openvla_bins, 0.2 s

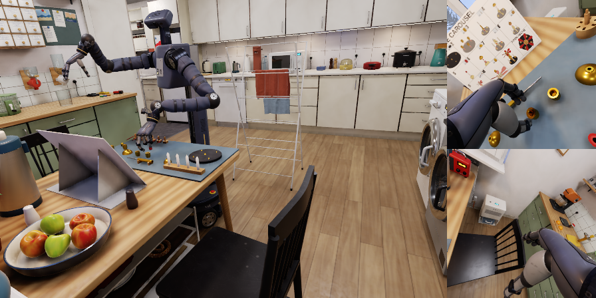R -866 -430 1541, 7 93 36, -84 25 -48, 96, tips 15 -12 123, 21 106 124, 4 106 125, -13 107 122, -28 104 102. L -410 -10 1383, 7 93 36, 58 -33 75, 36, tips 15 -21 124, 24 -72 125, 6 -73 125, -10 -40 66, -21 -39 59. Base. Camera 1270, -7 -93 -35

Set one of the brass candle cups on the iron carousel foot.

128 128 128 128 128 128 255 128 128 128 128 128 128 128 128 128 128 128 128 128 128 128 128 129 128 128 128 128 96 128 128 128 128 128 128 128 128 128 128 128 128 128 128 128 128 128 128
